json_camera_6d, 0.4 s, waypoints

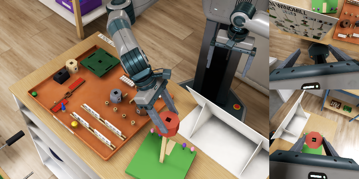R 117 107 1125, 46 74 49, -48 67 -56, 72. L 360 -82 1298, 0 64 77, -93 -28 23, 128. Base. Camera 2042, 1 -64 -77
{"right": {"position": [0.117, 0.107, 1.125], "rotation": [0.746, -0.020, -0.665, -0.483, 0.672, -0.562], "gripper": 0.072}, "left": {"position": [0.360, -0.082, 1.298], "rotation": [-0.364, 0.713, -0.600, -0.931, -0.282, 0.231], "gripper": 0.128}, "base": [0.000, 0.000, 0.000]}

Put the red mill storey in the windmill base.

{"right": {"position": [0.116, 0.117, 1.136], "rotation": [0.746, -0.020, -0.665, -0.483, 0.672, -0.562], "gripper": 0.062}, "left": {"position": [0.360, -0.082, 1.298], "rotation": [-0.364, 0.712, -0.601, -0.931, -0.281, 0.231], "gripper": 0.128}, "base": [0.000, 0.000, 0.000]}
